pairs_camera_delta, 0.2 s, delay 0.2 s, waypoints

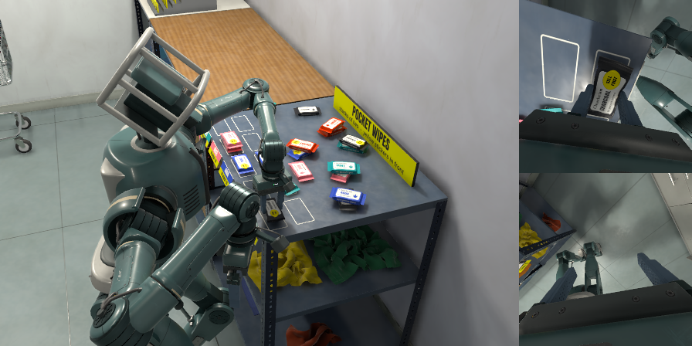R -40 223 1087, -1 81 58, -15 58 -80, 110. L 38 106 1616, -1 81 58, -94 20 -29, 43. Base. Camera 1065, 1 -81 -58

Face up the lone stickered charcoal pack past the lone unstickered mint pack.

R: position x=+0 y=+0 z=+0 rotation rx=-0.1 ry=-0.1 rz=-0.1 | L: position x=+1 y=+16 z=+12 rotation rx=-0.2 ry=-0.6 rz=-0.4 grip=-1 | base forward=+0 left=+0 turn_left=+0.0
